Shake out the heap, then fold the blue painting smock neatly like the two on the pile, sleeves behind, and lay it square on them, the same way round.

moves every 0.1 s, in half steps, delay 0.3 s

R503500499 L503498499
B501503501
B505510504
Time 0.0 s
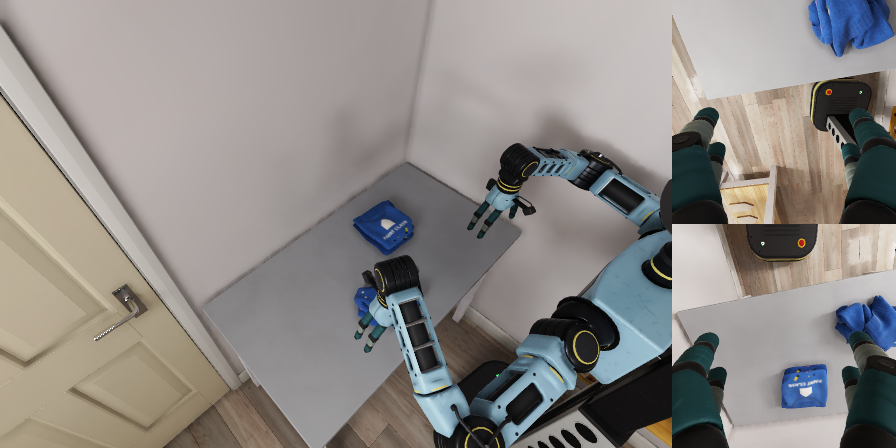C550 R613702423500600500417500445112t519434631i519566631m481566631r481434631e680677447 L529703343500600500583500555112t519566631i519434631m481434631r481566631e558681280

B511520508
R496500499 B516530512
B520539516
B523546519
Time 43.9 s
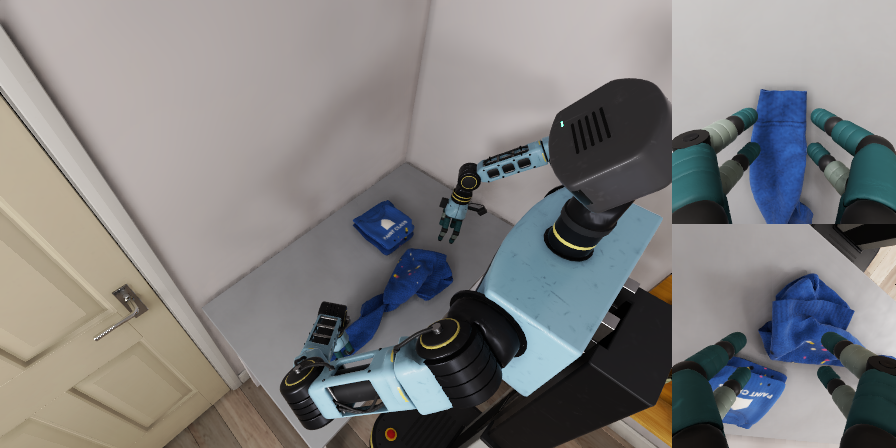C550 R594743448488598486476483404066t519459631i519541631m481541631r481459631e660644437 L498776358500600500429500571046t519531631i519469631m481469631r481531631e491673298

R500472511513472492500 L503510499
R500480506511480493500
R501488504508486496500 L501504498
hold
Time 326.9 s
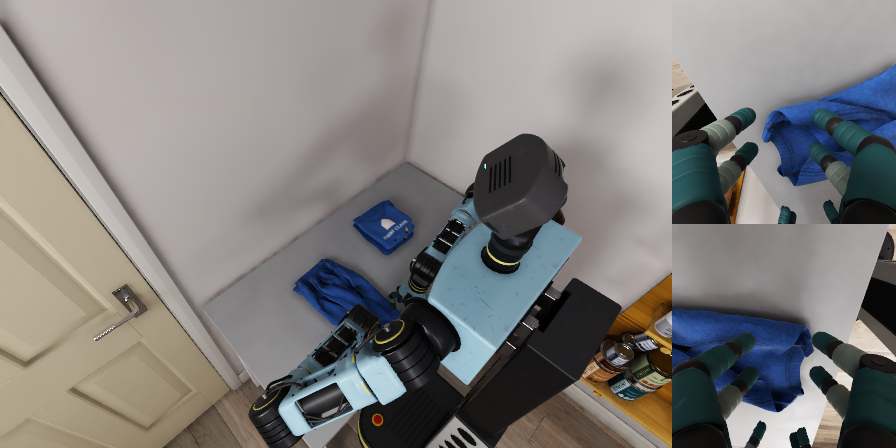C550 R554769386484598493572507431049t518467631i519533631m481533631r481467631e613700445 L523770358511599513456494589050t518533631i519467631m481467631r481533631e474693292

R506508479499486502500 L518506492502518501500
R505506481502488501500 L515506493502514501500
R505506485502490501500 L513506494502512501500
R504504489500492500500 L510504497502510501500
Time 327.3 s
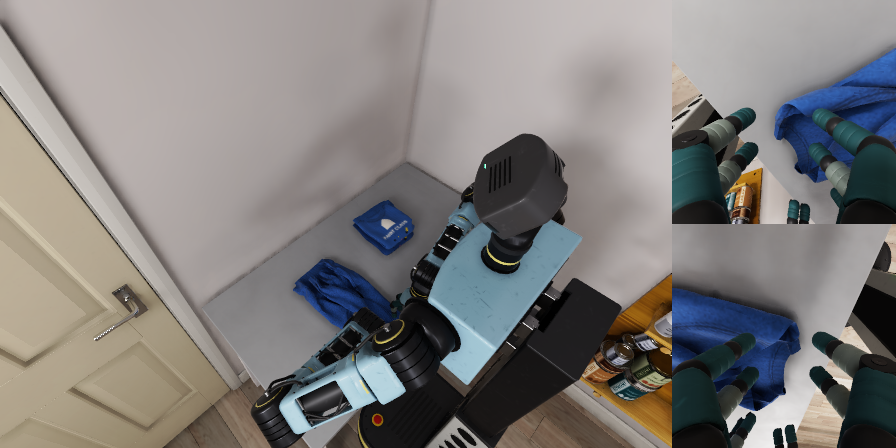C550 R555771381485598492580508441049t518467631i519533631m481533631r481467631e611701443 L527771356512598512469492595050t518533631i519467631m481467631r481533631e474694293

R503504491500494500500 L508502496
L507500498500504500500
R503500497500498500500 L505500498
hold
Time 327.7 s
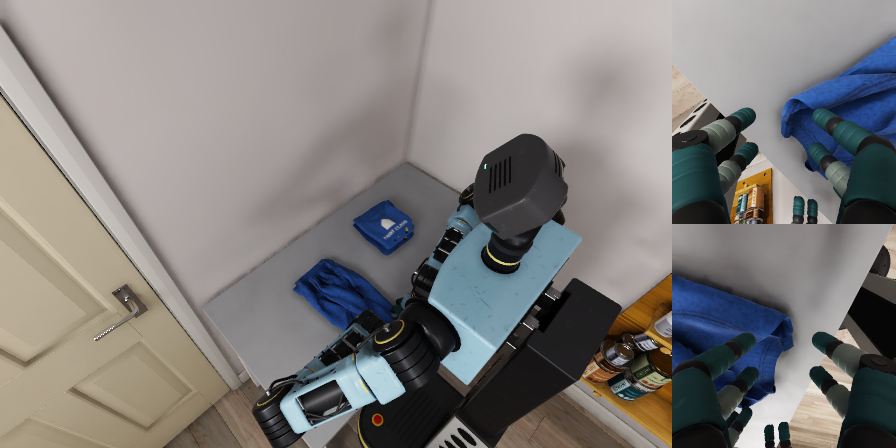C550 R556772378485598491584509446049t518467631i519533631m481533631r481467631e609702443 L529772355513598512476491597050t518533631i519467631m481467631r481533631e475695294

hold
hold
hold
hold
R502500501 L504500501
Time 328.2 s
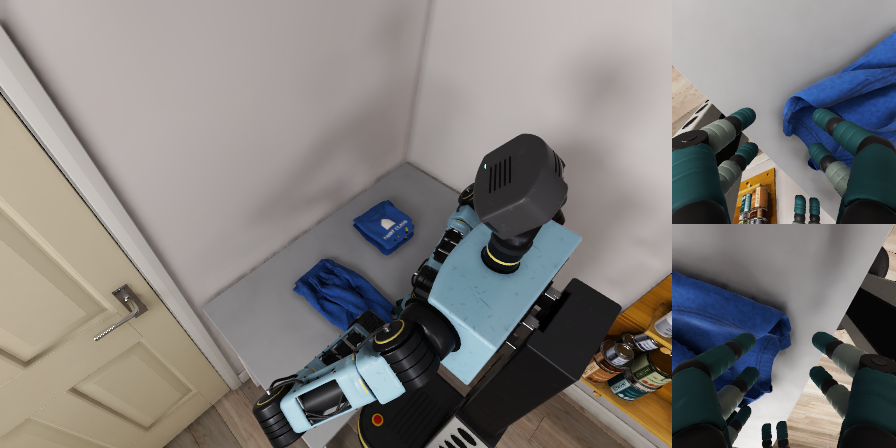C550 R556772378485598491585508447049t518467631i519533631m481533631r481467631e609702442 L530773355513598512478491597050t518533631i519467631m481467631r481533631e475695294

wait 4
R503502499 L503502499
R503504499 L503504499
R502508501 L503506499499500502500
R500510500500502500500 L503510499499502502500
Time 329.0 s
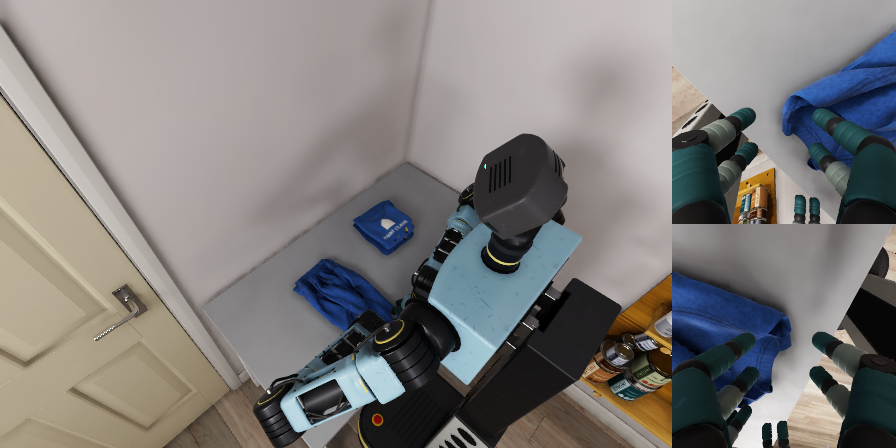C550 R556772378485598491585508447049t518467631i519533631m481533631r481467631e609702442 L530773356513598512478491597050t518533631i519467631m481467631r481533631e475695294

R500512500 L504512499499502504500
R500514500 L504516499501502504500
R500516500500502500500 L506516500500502506500
R500516500 L505516498
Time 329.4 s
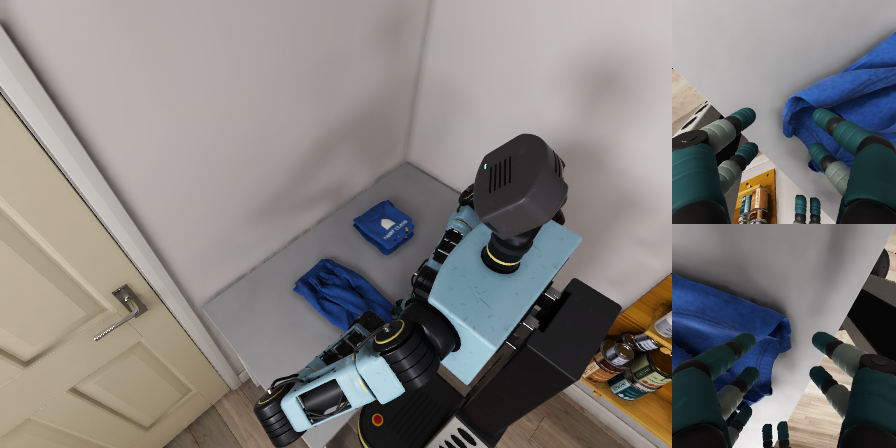C550 R556774378485598491585508447049t518467631i519533631m481533631r481467631e609703442 L530774355513599512478491597050t518533631i519467631m481467631r481533631e475696295

R500516500 L505516498498502506500
R500518500501502503500 L504516499
R500518500 L506518500498502506500
R500516500500502500500 L504518499
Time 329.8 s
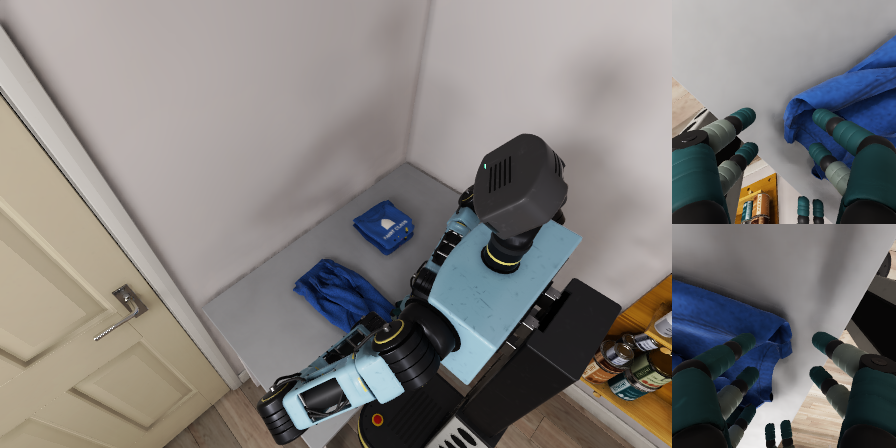C550 R555776378485598491584508446049t518467631i519533631m481533631r481467631e609703441 L531777355510599511480491598050t518533631i519467631m481467631r481533631e476698296

R500514500500502500500 L507516498501502504500
R500514500 L505514498501502504500
R500510500500502500500 L505510498
R500508500i500499500m500499500r500501500 L503506499t500499500i500501500m500501500r500499500
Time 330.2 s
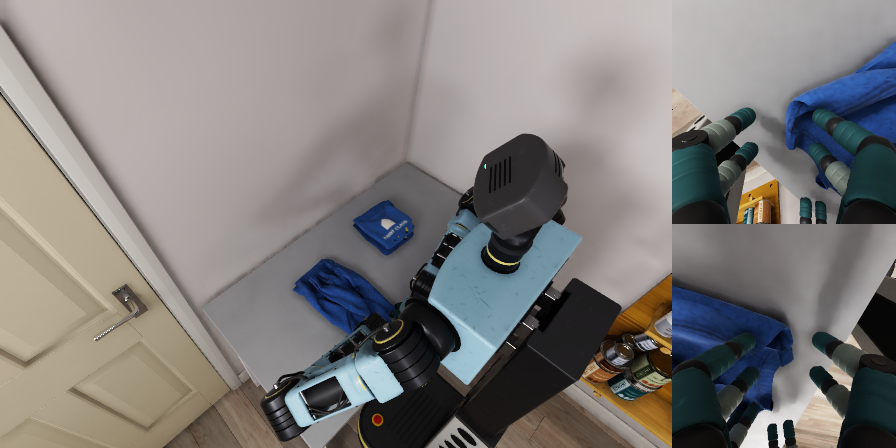C550 R555779378484598492583509446049t518467631i519533631m481533631r481467631e609704441 L531780355508599510481492598050t518533631i519467631m481467631r481533631e477700298

R499504502501502503500t500504500i500493499m500493499r500507499 L501502503t500496499i500507499m500507499r500493499
Ri500496500m500496500r500504500 L501500504502500501500t500496500i500504500m500505500r500496500
R497500501t500507499i500490498m500490498r500510498 L500500506504500501500t500493499i500510498m500510498r500490498
R497498501501500503500t500504500i500497500m500497500r500503500 L501500504t500496500i500503500m500503500r500497500
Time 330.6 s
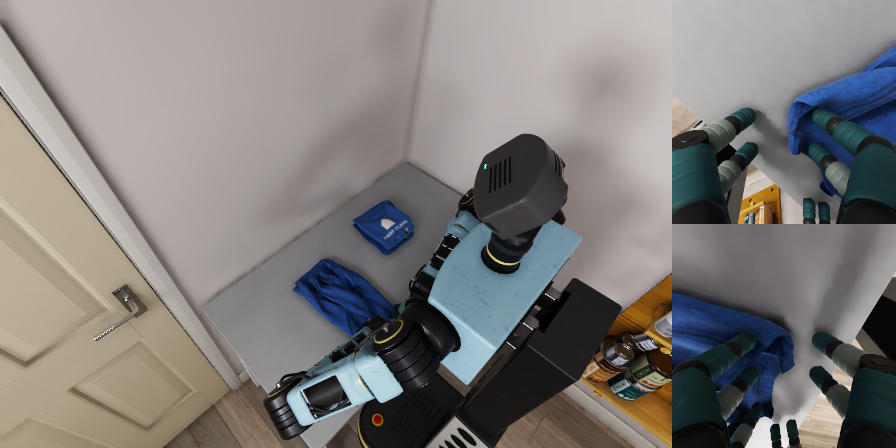C550 R555781378484598492583508445049t518467631i519533631m481533631r481467631e609705440 L532782355506599510482491598049t518533631i519467631m481467631r481533631e478701299

R495498502503500503500t500505500i500491499m500492499r500508499 L501500504504500501500t500495500i500509499m500508499r500492499
R497500503t500503501i500499501m500499501r500501501 L501500504504500501500i500501501m500501501r500499501
R497500503503500503500t500505499i500493499m500493499r500507499 L500500506504500501500t500496499i500507499m500507499r500493499
R497500503502500505500t500503500i500499501m500499501r500501501 L500500506504500501500t500497501i500501501m500501501r500499501
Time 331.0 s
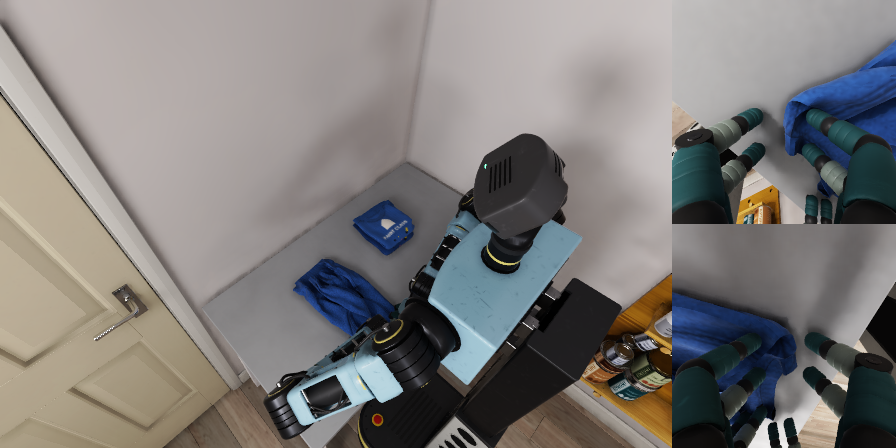C550 R554782379483598492582510444036t518473630i519525630m481525630r481475630e609705440 L531782356506599511482490598035t518526630i519475630m481475630r481525630e478701299

R495500502t500504499i500494499m500494499r500506499 L501498504504500501500t500496500i500507499m500506499r500494499
R495500502501502503500t500503501i500499501m500499501r500501501 L501498504504500501500t500498501i500501501m500501501r500499501
R495498502501502503500t500506498i500490497m500490497r500510497 L501498504504500501500t500497499i500506499m500505499r500495499
R497498503503502503500t500513495i500479492m500479492r500521492 L500500506t500492497i500512496m500512496r500488496
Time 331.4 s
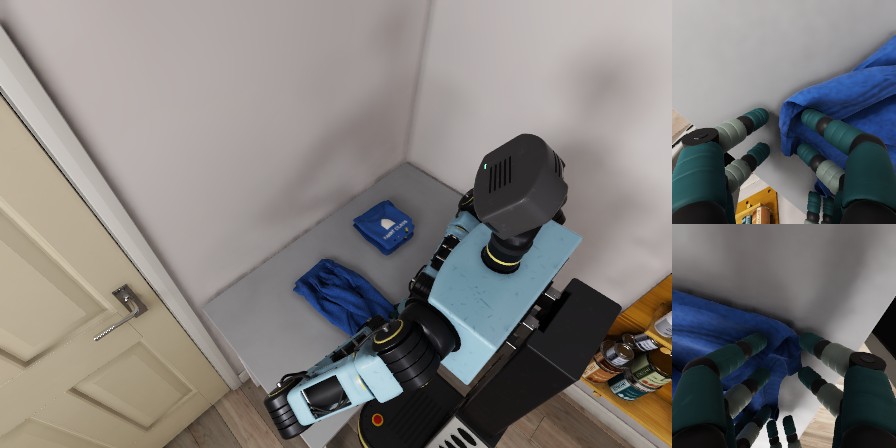C550 R553782379481598494582512444026t518478630i519520630m481521630r481479630e609705440 L531782357505599513482488598027t518522630i519480630m481479630r481520630e478701299

R497498503t500519491i500470485m500471485r500529485 L502500507504500499500t500498500i500503500m500502500r500498500
R497500503501500503500t500516493r500524487 Lt500494499i500509497m500508498r500492498
Rt500512496i500483492m500483492r500517492 L501498504t500502501i500498501m500498501r500502501
R497498503i500483490m500483491r500517491 L501498504t500492498i500512496m500512496r500488496
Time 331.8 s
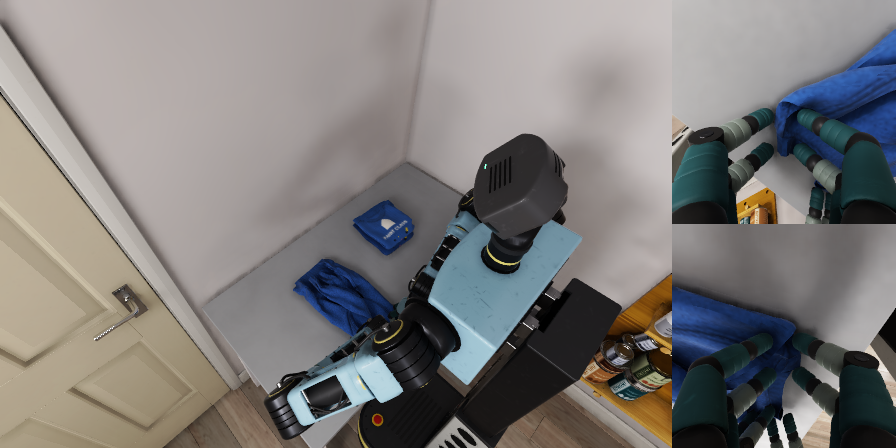C550 R552781380480598495582514444010t518485629i519511628m481512628r481488628e609705440 L531782358504599515482486597016t518518630i519485630m481484629r481515629e478701299

R497498503t500514495i500481489m500481490r500519490 L500498506t500485493i500521489m500522489r500478489
R495498502t500515493i500479488m500479488r500520488 L500498506t500482491i500526485m500526485r500474485
R495498502t500515493r500521488 L500498506t500484492m500524486r500475486
R497498503t500516493i500478487 L500498506i500522487m500524486
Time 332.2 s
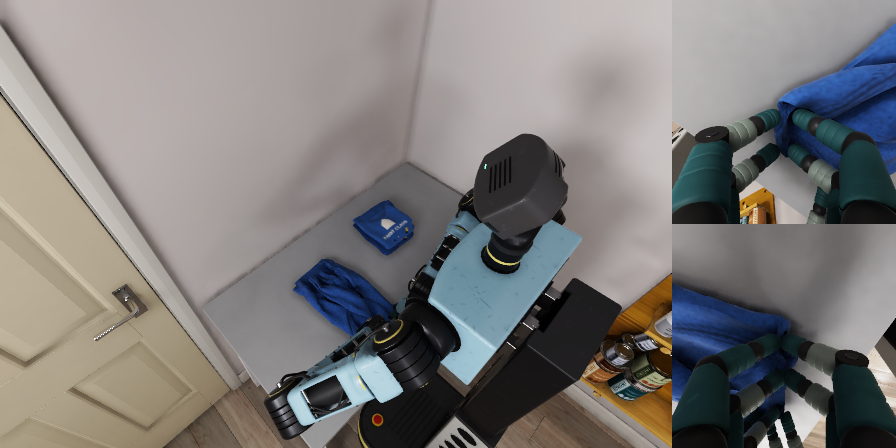C550 R552781381479598496581515444000t518490628i519505627m481506626r481495627e609705440 L531782359505598517482484597008t518514630i519491628m481489628r481510628e478701299

Rm500479487r500521487
R500500500t500516492r500522486 Lr500476485
Rt500516492i500477486m500478487 Lm500525485
Li500522486
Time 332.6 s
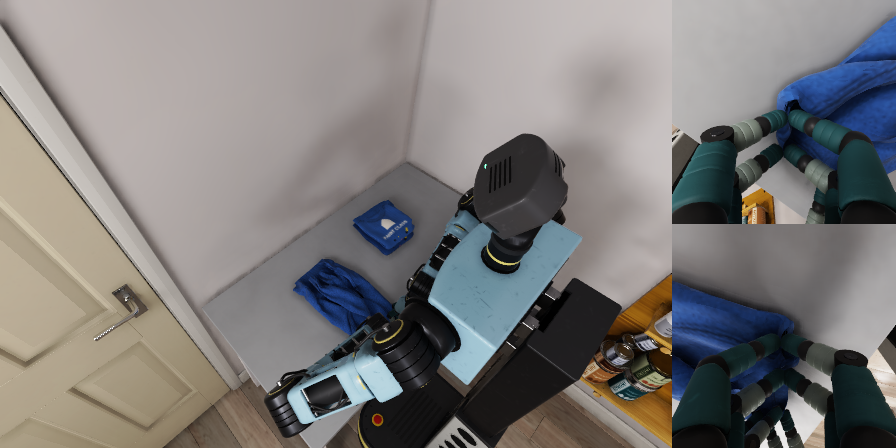C550 R550781381479598495581515444000t518490628i519505627m481505627r481495627e608705440 L531782361505598517482484597000t518511628i519495627m481492628r481507628e478701300

R500500500 Lt500483492
Rt500517492
hold
Rm500477486 Lr500475485
Ri500476485r500523486 L500500500
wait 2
Rt500517491 Lr500475484
hold
Rm500477485
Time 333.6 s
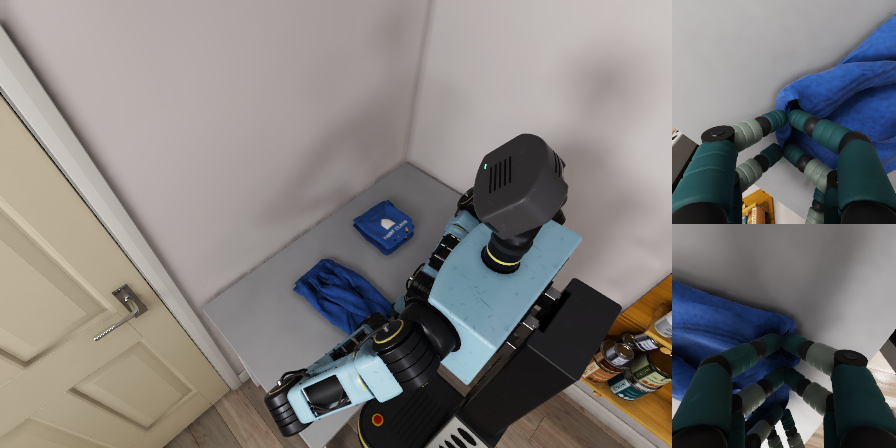C550 R550781381479598495581515444000t518490629i519506628m481505628r481495628e608705440 L530782361505598517482484597000t518511629i519496627m481492628r481507629e478701300

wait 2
R502498501 L502498501
R500496500 L502496501
R499492502 L499492502500498500500
R499490504500502500500 L499490502500496500500
R499486504 L497486503498496499500
R496482505501502498500 L497482503498496499500i500523486
R496480505501502498500 L494480504498496499500
R494480506501502498500 L494480504498494499500
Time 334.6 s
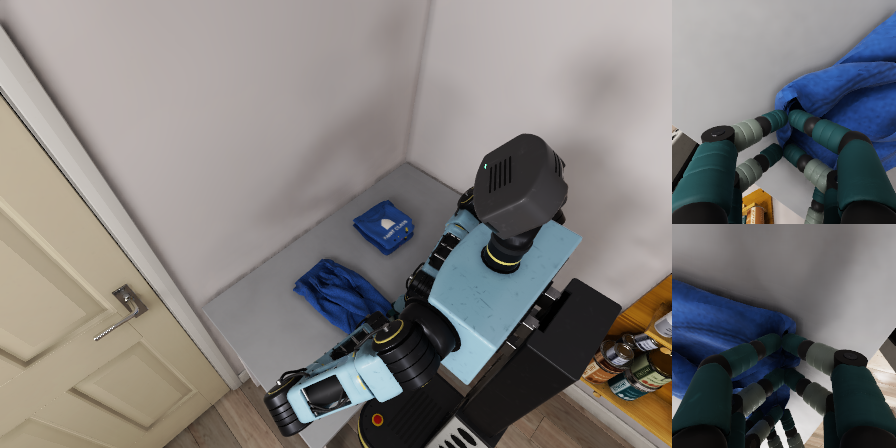C550 R550780382479598496581515444000t518490629i519506628m481505628r481495628e608704441 L530781361505598517481484597000t518511629i519495627m481492628r481507629e478701300

R495480507501502498500 L496482505498494499500
R496480505499502497500 L496482505498494499500
R496480505 L496480505
R496482505501504498500 L496480505498496499500
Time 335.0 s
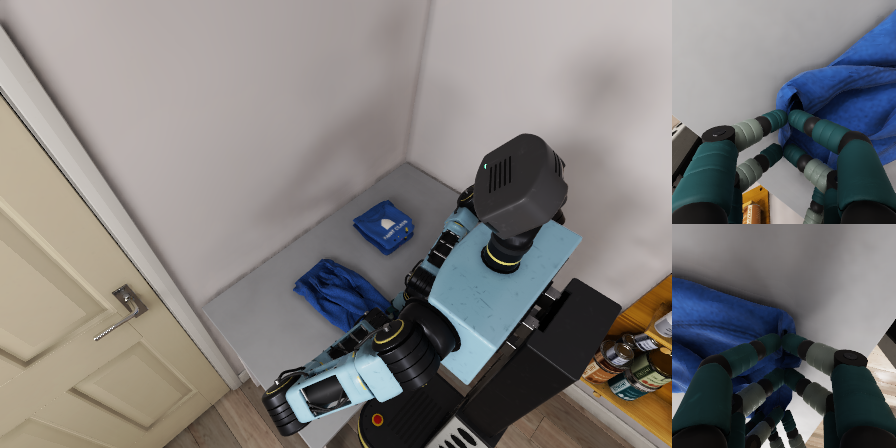C550 R549777383479598496581515443000t518490629i519506628m481505628r481495628e608703441 L529778362505599516479486597000t518511629i519495628m481492628r481507629e477700300

R495482507 L496480505498494499500
R495480507501502498500 L494482504
R498482506499502497500 L497482503498494499500
R499484504 L497484503m500526485
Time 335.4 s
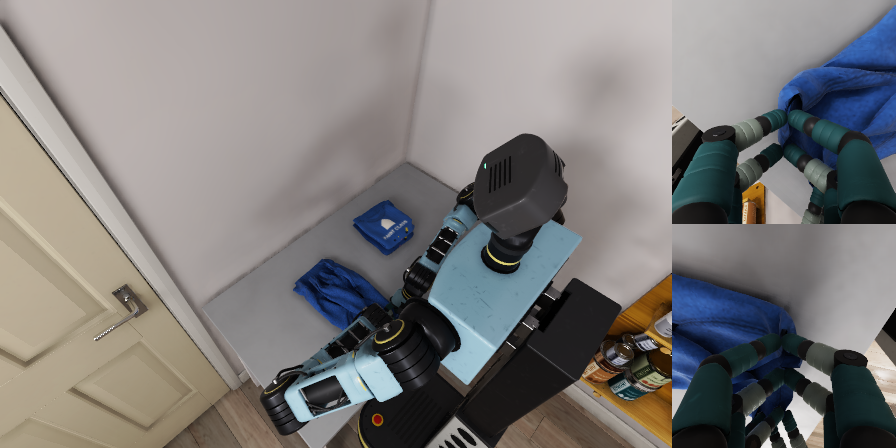C550 R548774384481598496580513442000t518490629i519506628m481505628r481495628e607702442 L528774363505599515476487596000t518511629i519495628m481492628r481507629e476699300

R499490504
R499492502 L499492502500498500500
Lt501483492
Lr500474484
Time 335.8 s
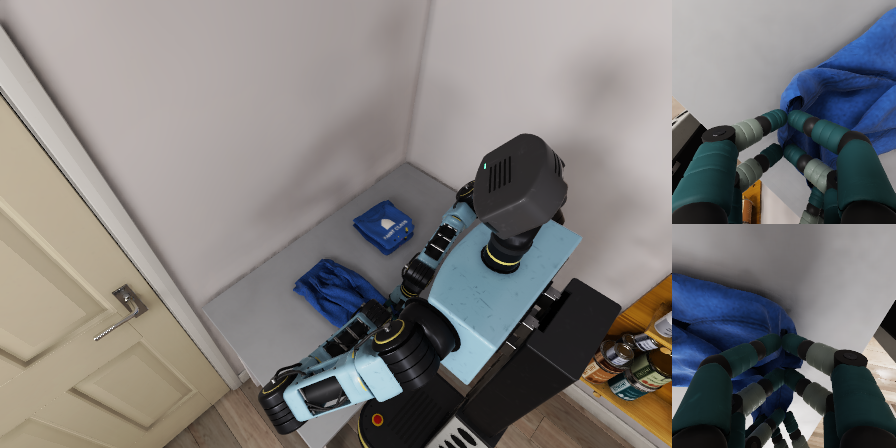C550 R547771385482598496579512440000t518490629i519506628m481505628r481495628e607701443 L527772364505599514473488595000t518510629i519495628m481492628r481507629e476698301

hold
Li500524484m500526484
Li500525484
hold
hold
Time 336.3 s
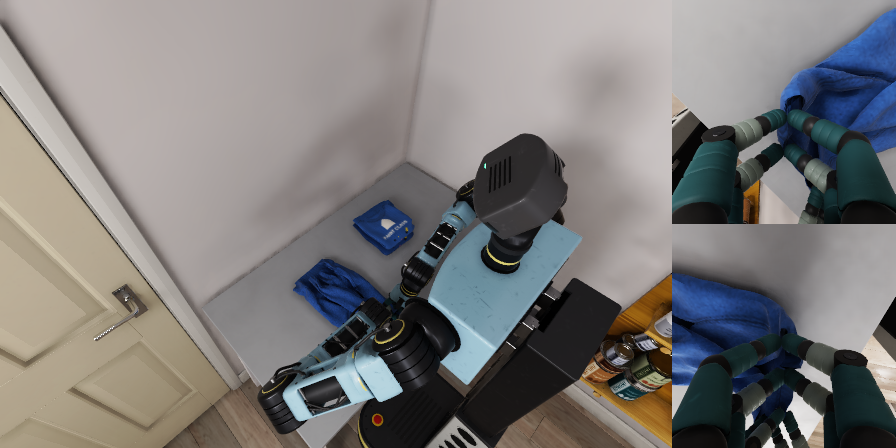C550 R547770385482598496579512440000t518490629i519506628m481505628r481495628e607701444 L527771364505599514472488595000t518510629i519495628m481493629r481508629e476698301

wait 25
R500498500 L500498500
R499496502 L499496502
R497492503500502500500 L497492503500498500500
R496490505 L496488505500496500500
R495486507 L494482506500494500500
R493482508500502500500 L491478507498494499500
R490476511501502498500 L490474511498492499500
R486472514499504497500 L486470514498492499500
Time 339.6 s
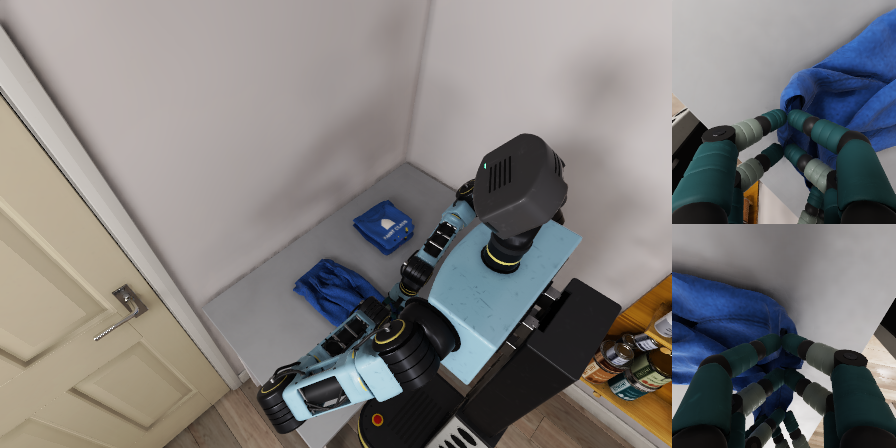C550 R546769386482598496579512440000t518490629i519506628m481505628r481495628e606700444 L526770365505599514471488595000t518510629i519495628m481493629r481508629e475698301

R485470518 L483466517498490499500
R484468520498504499500 L481464519498490499500
R482468521498504499500 L480464520500488500500
R482470521 L480466520501488498500
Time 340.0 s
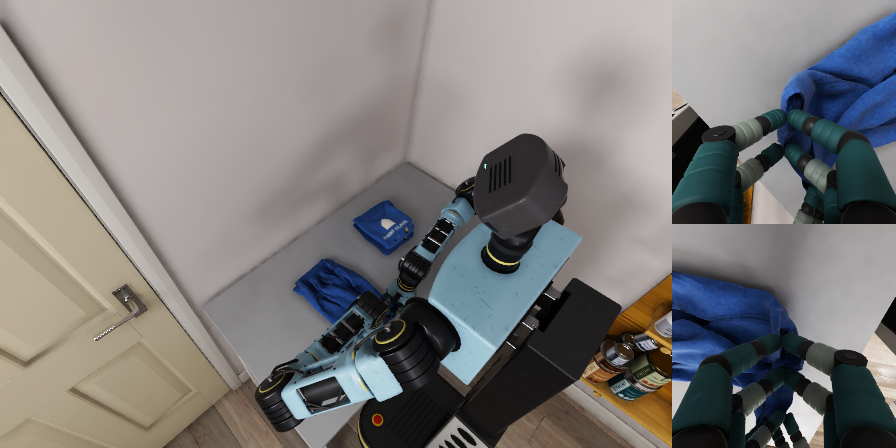C550 R545766388483598496578512439000t518490629i519506628m481505628r481495628e606699445 L524766366505599513467489594000t518510629i519495628m481493629r481508629e474696301

R480470520501504498500 L480466520499488497500
R480472520501504498500 L480468520499488497500
R480472520499504497500 L479470522498488499500
R480476520499504497500 L479472522498488499500
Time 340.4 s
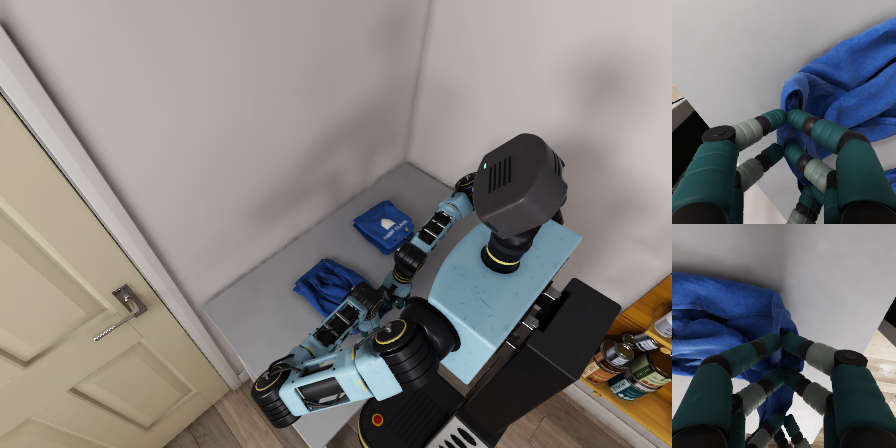C550 R541760391483598495577510437000t518490629i519506628m481505628r481495628e605696447 L521760370505599513461490591000t518510629i519495628m481493629r481508629e473694303

R479476522498504499500 L479474522500488500500r500473483
R479478522500504500500 L479474522501488498500
R479478522500506500500 L479476524501486498500
R479480522 L477476524501486498500
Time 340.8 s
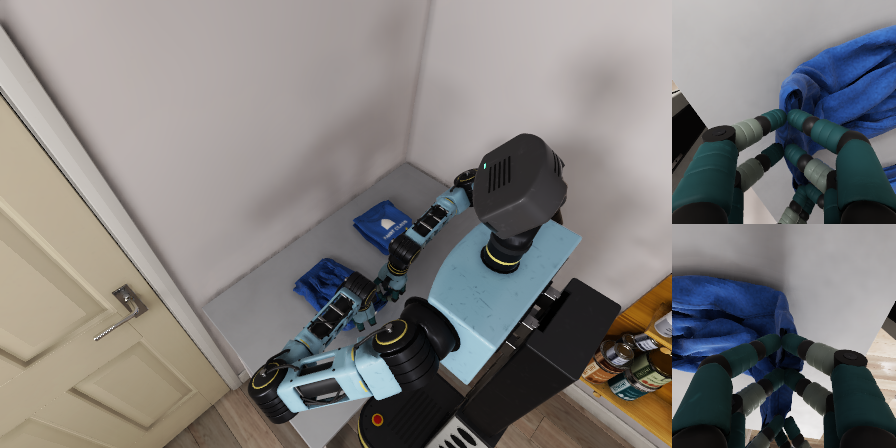C550 R538756395485599495576509435000t518490629i519506628m481505628r481495628e603693448 L517755374505599513454491589000t519510629i519495628m481493629r481508629e471692304

R479480522500506500500 L477478524500486500500
R479480524 L477480524502486501500
R479482524502506501500 L476480525502486501500
R479482524502506501500 L478480526503486499500
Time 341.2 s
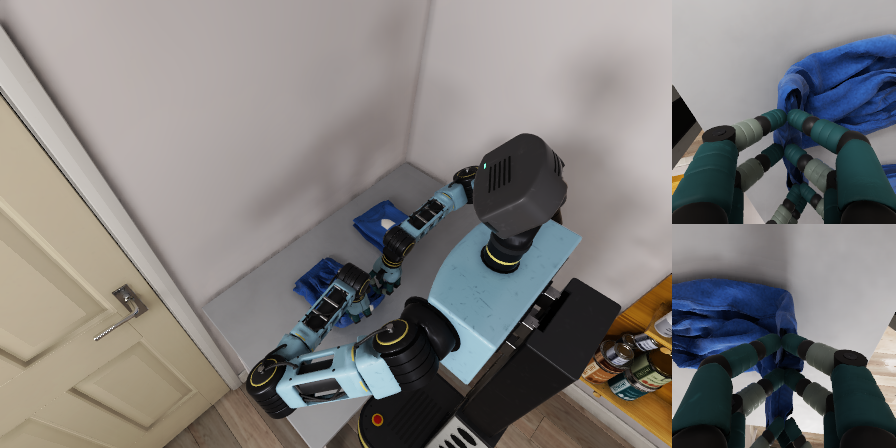C550 R534752399485599496574508433000t518490629i519506628m481505628r481495628e602691449 L513751378505599513448492585000t519510629i519495628m481493629r481508629e471691306

R477482524 L478480526503486499500
R477484524500506500500 L476482525501486498500
R479486522 L477484524501486498500
R481488523499506502500 L477486522501488498500
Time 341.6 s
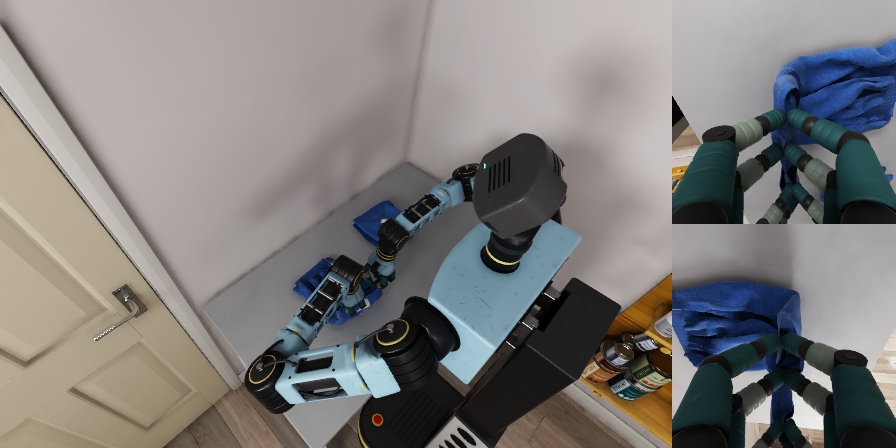C550 R530749403485599496572509431000t518490629i519506628m481505628r481495628e601690450 L509747382504599514441491580000t519510629i519495628m481493629r481508629e470690308

R482490519 L482488519502490501500
R486492516 L485490518502490501500
R487494512500502500500 L488492515502492501500
R490494511 L490494511500494500500
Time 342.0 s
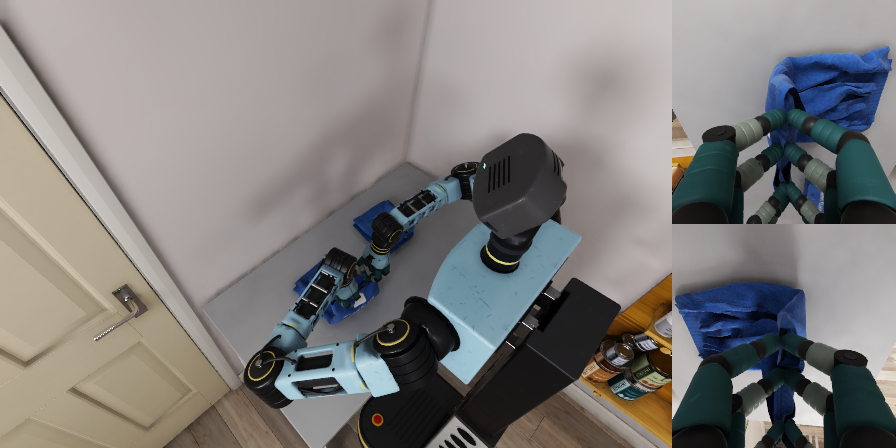C550 R526747407485599497570508429000t518490629i519506628m481505628r481495628e599688450 L505745387505599515435492575000t519510629i519495628m481493629r481508629e470689309

R493496508500502500500 L494496506500496500500
L497498503
hold
L500498500
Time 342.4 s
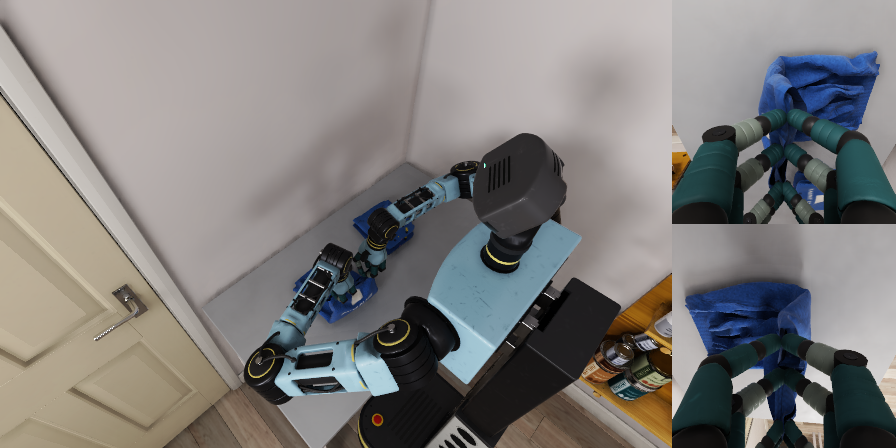C550 R524746410484599497568508428000t518490629i519506628m481505628r481495628e599688450 L502743389504599516431491572000t519510629i519495628m481493629r481508629e469689311

R503498499
hold
hold
hold
hold
